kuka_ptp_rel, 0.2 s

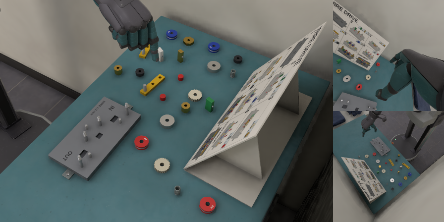R joints -18 109 137 -11 -73 17, 714 202 356, 0 0 -100, 100 2 0, 59, tips 15 -6 122, 16 100 120, 6 36 87, -8 31 79, -19 32 71. Torso joints 703. Base. Camera 1157 -218 890, -41 48 -77, 75 66 1

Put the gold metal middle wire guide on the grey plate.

PTP_REL {A1 -1.49, A2 -1.23, A3 -7.1, A4 3.41, A5 1.53, A6 -5.37}
GRIP(45.9)
SET_thumb({thumb_x 0.1, thumb_y 7.3, thumb_z 0.1})
SET_index({index_x 0.0, index_y -3.2, index_z 1.2})
